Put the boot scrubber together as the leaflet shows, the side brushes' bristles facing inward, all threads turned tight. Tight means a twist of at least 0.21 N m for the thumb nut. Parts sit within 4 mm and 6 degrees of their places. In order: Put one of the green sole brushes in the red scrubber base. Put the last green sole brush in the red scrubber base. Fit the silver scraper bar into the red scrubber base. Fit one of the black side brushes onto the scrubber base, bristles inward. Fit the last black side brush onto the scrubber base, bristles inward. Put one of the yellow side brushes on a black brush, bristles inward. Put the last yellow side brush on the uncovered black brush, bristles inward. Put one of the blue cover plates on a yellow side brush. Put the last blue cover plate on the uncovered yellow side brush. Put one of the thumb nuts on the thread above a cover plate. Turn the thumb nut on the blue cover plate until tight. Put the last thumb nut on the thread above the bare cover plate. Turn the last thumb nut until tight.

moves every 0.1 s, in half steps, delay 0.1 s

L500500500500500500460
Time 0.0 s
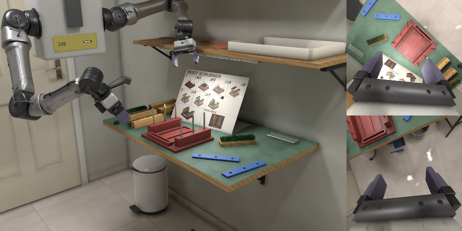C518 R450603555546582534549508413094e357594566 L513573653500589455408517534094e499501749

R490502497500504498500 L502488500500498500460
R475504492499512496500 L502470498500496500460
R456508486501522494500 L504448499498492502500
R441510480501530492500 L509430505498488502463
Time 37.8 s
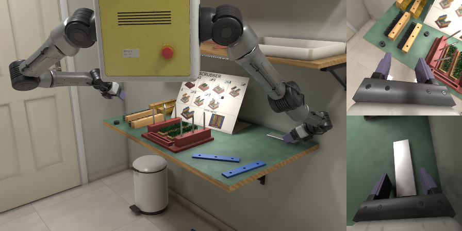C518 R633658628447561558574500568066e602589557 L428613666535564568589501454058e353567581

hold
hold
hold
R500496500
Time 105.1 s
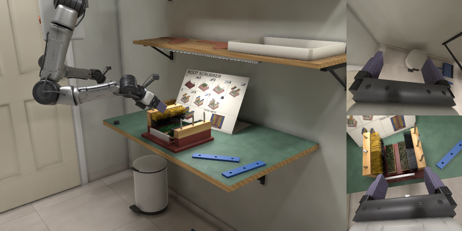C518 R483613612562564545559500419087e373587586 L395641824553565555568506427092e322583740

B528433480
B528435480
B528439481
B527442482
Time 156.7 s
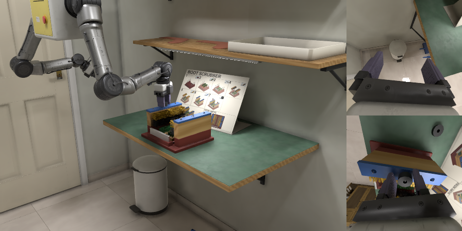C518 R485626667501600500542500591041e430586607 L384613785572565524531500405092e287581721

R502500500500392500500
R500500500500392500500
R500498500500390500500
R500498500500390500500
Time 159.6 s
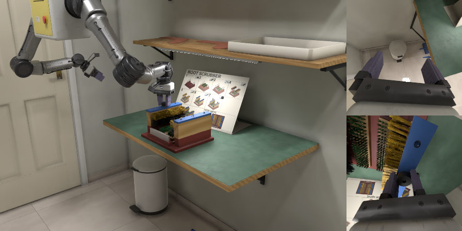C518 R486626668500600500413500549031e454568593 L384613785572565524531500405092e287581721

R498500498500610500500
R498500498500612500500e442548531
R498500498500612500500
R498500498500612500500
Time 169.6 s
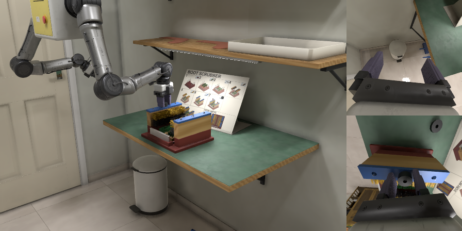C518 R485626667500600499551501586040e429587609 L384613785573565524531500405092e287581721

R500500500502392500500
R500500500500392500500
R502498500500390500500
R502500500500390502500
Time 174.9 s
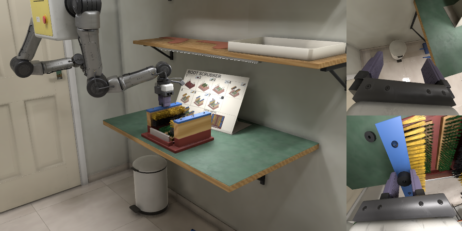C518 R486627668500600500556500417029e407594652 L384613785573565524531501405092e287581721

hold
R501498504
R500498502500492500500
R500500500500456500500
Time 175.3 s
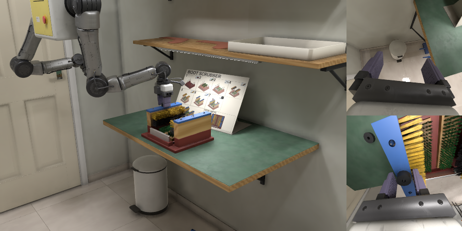C518 R485627667500600500555500416040e406594652 L384613785573565524531500405092e287581721

R502500500500416500500
R502500498500394500500
R500500500500390500500e532500411
R500500500500390500500
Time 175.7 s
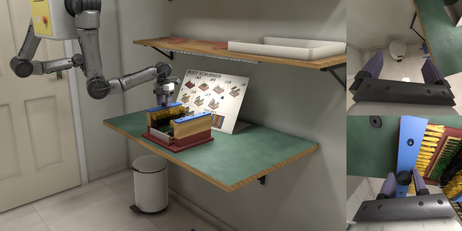C518 R486627667500600500589500454040e409595641 L384613785572565524531500405092e287581721

R500500500500390500500
R500500500500390502500
R500500500500390502500e551480418
R500500500502390500500
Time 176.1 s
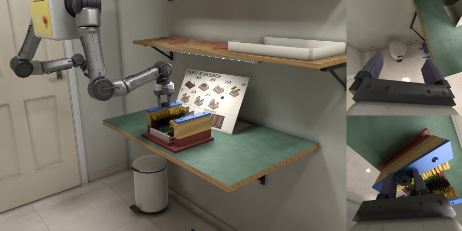C518 R485627667500600499594500533040e418593624 L384613785572565524531500405092e287581721

R500498500502390500500
R500498500500392502500
R502500500500392502500
R502500500500392500500
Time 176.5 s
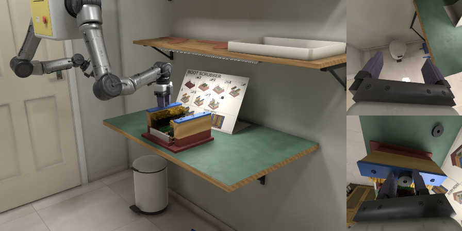C518 R485627667500600499541500591040e429587608 L383613785572565524531500405092e287581721

R500500500502390500500
R500500500502390500500
R502500500500392500500
R502498500500392500500
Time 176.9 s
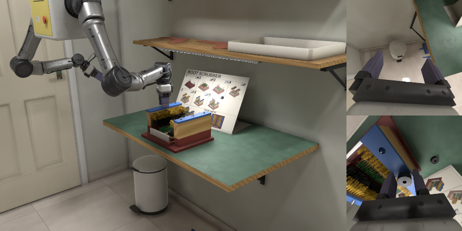C518 R485627667501600500463500593040e442578598 L384613785573565524531500405092e287581721

R500498500500392502500
R500500500500392502500
R500500502500390500500
R500500502500390500500
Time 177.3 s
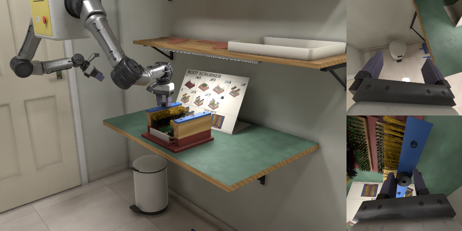C518 R485627667500600500408500538040e453569593 L384613785572565524531500405092e287581721

R500500500500390500500
R500500500500390500500
R500498500500398500500
R500498500500436500500
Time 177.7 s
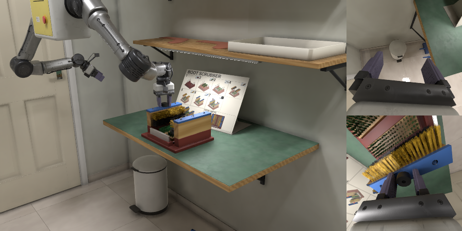C518 R485627667500600500409500459040e462561592 L384613785572565524531500405092e287581721

hold
R498502500500496502500
R500500500500500500480
hold
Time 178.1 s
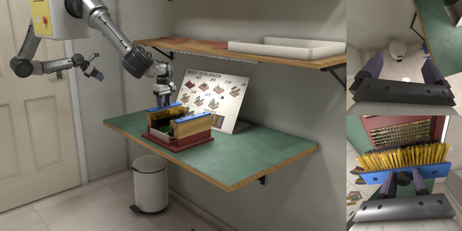C518 R485627667500600500424500435040e464559591 L384613785572565524531500405092e287581721

hold
hold
hold
hold
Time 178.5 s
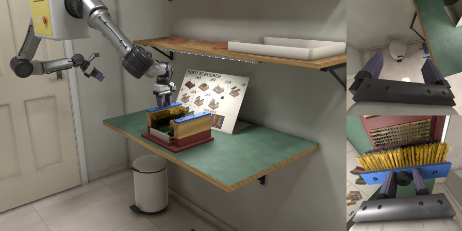C518 R485627667500600500424500435036e464559591 L384613785572565524531500405092e287581721

hold
hold
R498500498500508502500
R498500498500544502500
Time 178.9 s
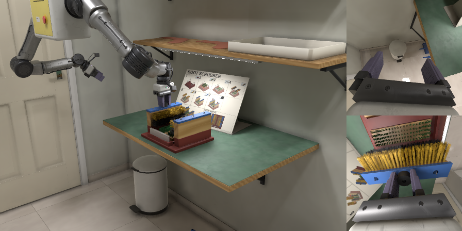C518 R486626668501600500423500436029e464559591 L384613785572565524531500405092e287581721

R498500498500584500500
R498500498500606500500e462534503
R498500498500612500500
R498500498500612500500
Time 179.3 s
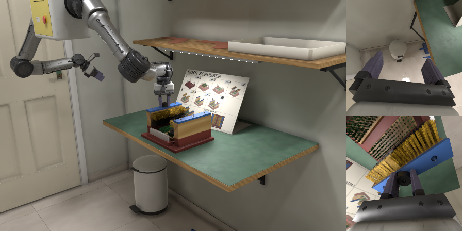C518 R486627668500600500400500491029e460563592 L384613785572565524531500405092e287581721

R498500498500610500500
R498500498500610500500
R498500498500612500500
R498500498500612500500
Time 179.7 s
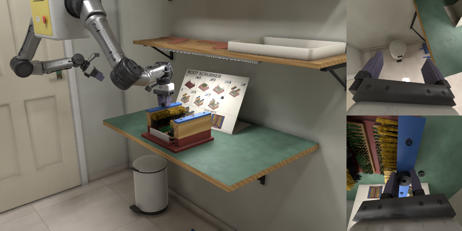C518 R486627668500600500424500565029e451571594 L384613785572565524531500405092e287581721

R498500498500612500500
R498500498500610500500
R498500498500610500500
R498500498500610500500
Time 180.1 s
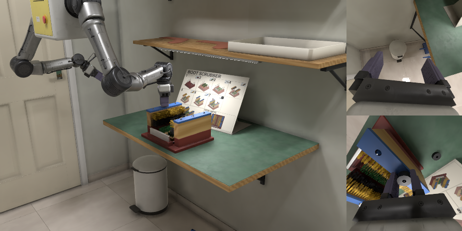C518 R486627668500600500495500600029e440580600 L384613785572565524531500405092e287581721

R498500498500612500500
R498500498500612500500
R498500498500612500500
R498500498500610500500
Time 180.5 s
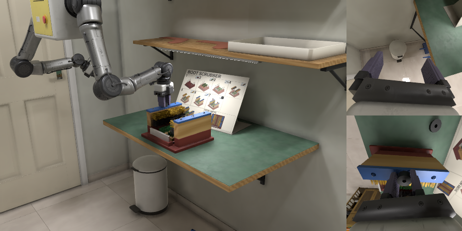C518 R486627668500600500568500573029e427588611 L384613785572565524531501405092e287581721

R498500498500612500500
R498500498500610500500
R498500498500610500500
R498500498500612500500e460510587
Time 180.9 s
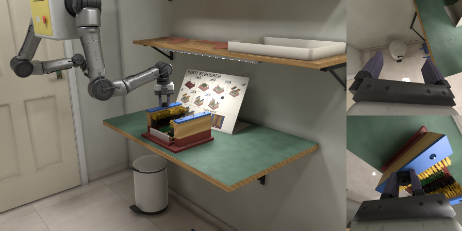C518 R486627668500600500600500502029e416594627 L384613785572565524531501405092e287581721

R498500498500612500500
R498500498500612500500
R498500498500604500511e475494582
R498500498500566500500
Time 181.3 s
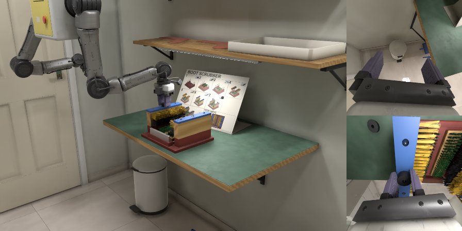C518 R486627668500600500577500436029e408595646 L384613785572565524531501405092e287581721

R498500498500526500500
hold
hold
hold
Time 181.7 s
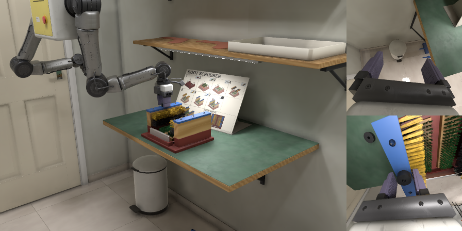C518 R485627667500600500555500416040e406594652 L384613785572565524531500405092e287581721

R500500500500492500500
R500500500500456500500
R502500500500416500500e518506431
R502500498500394500500
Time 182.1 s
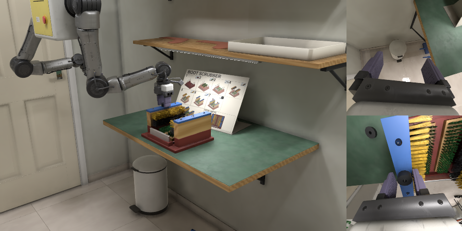C518 R485627668500600500571500430040e407594650 L383613785572565524531500405092e287581721

R500500498500390500500e533500406
R500500500500390500500
R500500500500390500500
R500498500502390500500
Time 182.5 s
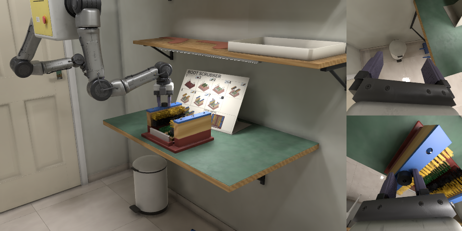C518 R485627667500600499600500503040e414594631 L384613785572565524531500405092e287581721

R500500500502392500500e549478418
R500500500500392500500
R502500500500390502500
R500500500500390502500
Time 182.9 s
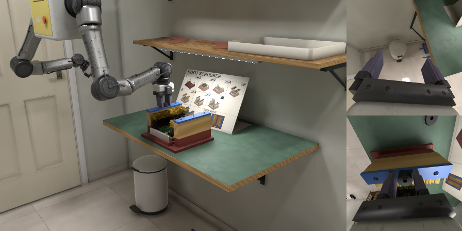C518 R485627667500600499567500574040e424590614 L384613785573565524531500405092e287581721

R500500500500392500500
R500498500502390500500
R502498502500390500500
R502500500500390500500
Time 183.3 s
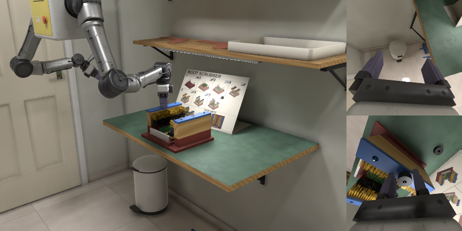C518 R485627667500600500493500600040e436583602 L384613785572565524531500405092e287581721

R500500500500390502500
R500500500500392502500
R500500500500400500500
R500500500500436500500
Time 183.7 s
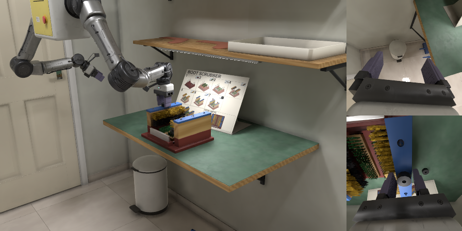C518 R485627667500600500423500564040e448573595 L384613785573565524531500405092e287581721

R500498500500476500500
hold
hold
R500500500500456500500
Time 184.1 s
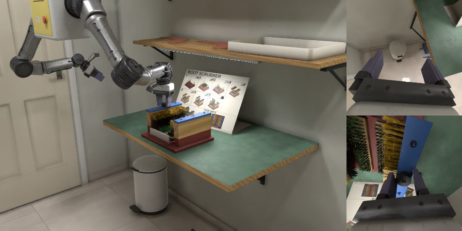C518 R485627667500600500412501548040e452570593 L384613785572565524531500405092e287581721

R500500500500410502500
R502500500500392500500
R500500500500392500500
R498500500500390500500
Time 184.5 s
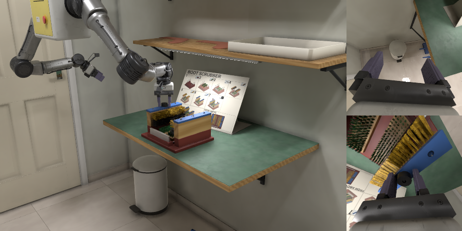C518 R486627667501600500401500489040e458565592 L384613785573565524531500405092e287581721

R500500500500398502500
R502500500500434500500
hold
hold
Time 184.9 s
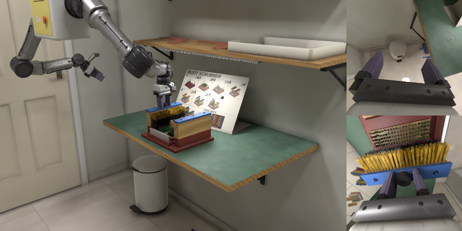C518 R486627667500600500424500435040e465559592 L384613785573565524531500405092e287581721

R500500500500500502480
hold
R500498500
hold
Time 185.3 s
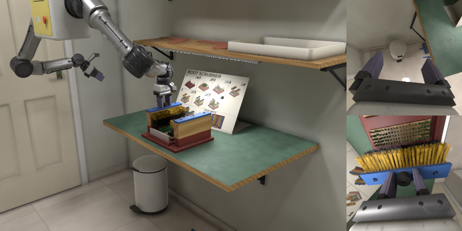C518 R486627667500600500424500435037e465558592 L384613785572565524531500405092e287581721

hold
hold
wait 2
R498500498500546500500
R498500498500594500500
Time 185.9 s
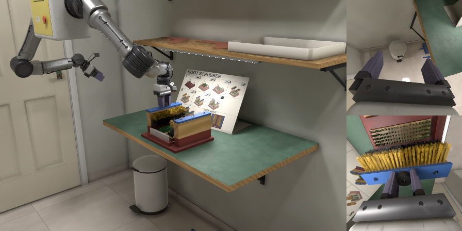C518 R486627668500600500424500435029e465558592 L384613785573565524531500405092e287581721

R498500498500614500500e460538502
R498500498500614500500
R498500498500614500500
R498500498500614500500
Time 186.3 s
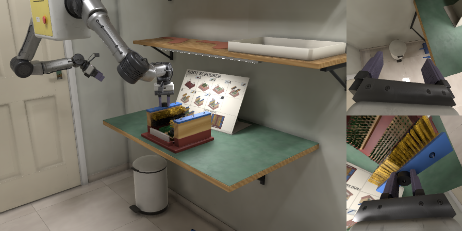C518 R486627668500600500400500493029e458565592 L384613785572565524531500405092e287582721

R498500498500614500500
R498500498500614500500
R498500498500614500500
R498500498500616500500
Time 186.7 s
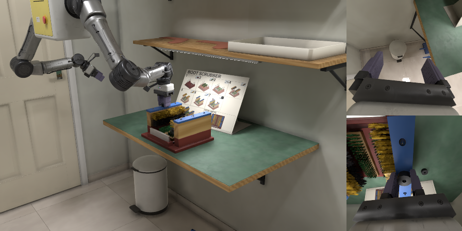C518 R486627668500600500435500576029e448573595 L384613785572565524531500405092e287582721

R498500498500616500500
R500500498500614500500
R500500498500614500500
R500500498500610500500
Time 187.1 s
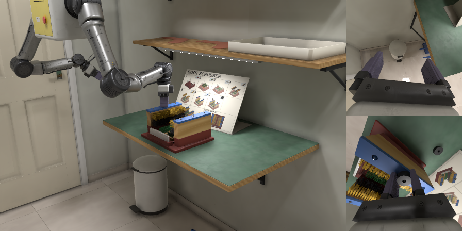C518 R486627668500600500512500599029e436583602 L384613785572565524531500405092e287582721

R498500498500586500500
R498500498500558500500
R498500498500544500500
R498500498500540500500
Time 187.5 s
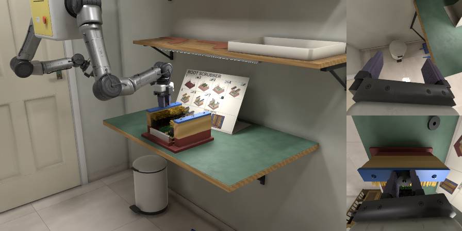C518 R486627668500600500568500573029e426589612 L384613785573565524531501405092e287581721

R498500498500540500500
R498500498500540500500
R498500498500540500500
R498500498500540500500
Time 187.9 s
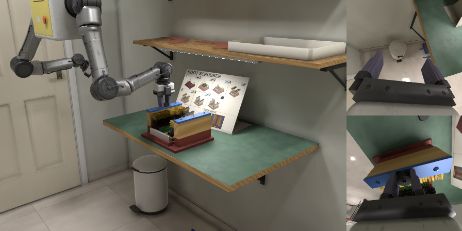C518 R486627668500600500587500549029e422591617 L384613785573565524531500405092e287581721

R498500498500542500500
R498500498500540500500
R498500498500540500500
R498500498500542500500
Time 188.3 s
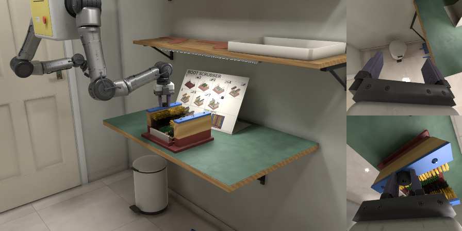C518 R486627668500600500597500523029e418593624 L384613785573565524531500405092e287582721

R498500498500542500500
R498500498500540502500
R498500498500532502500
R500500498500488500500
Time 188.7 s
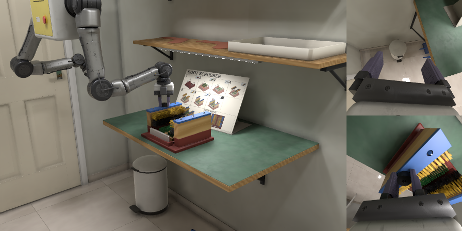C518 R486627668500600500600500498029e414594630 L384613785573565524531500405092e287582721

hold
R500500500
hold
hold
R498500500500504500500
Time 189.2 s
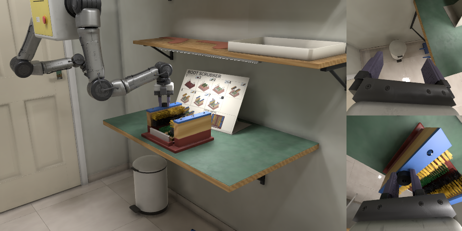C518 R486627667500600500600500498029e414594630 L384613785572565524531500405092e287581721

R498500500500512500500
R498500500500518500500
R500500500500522500500
R500500500500524500500
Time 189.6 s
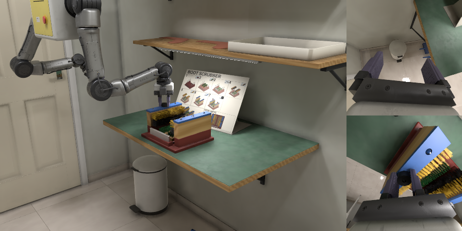C518 R486627668500600500600500492029e414595631 L384613785573565524531500405092e287582721

R498500500500524500500
hold
hold
hold
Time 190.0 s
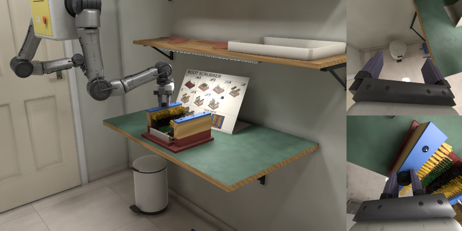C518 R486627668500600500598500481029e412595634 L384613785573565524531500405092e287582721

R498500498500504500521
hold
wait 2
R500500500
hold
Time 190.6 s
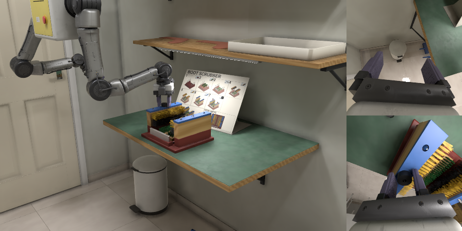C518 R485627667500600500598500480044e412595634 L384613785572565524531500405092e287581721

hold
hold
R500500500500480500500e511498478
R500500500500444500500
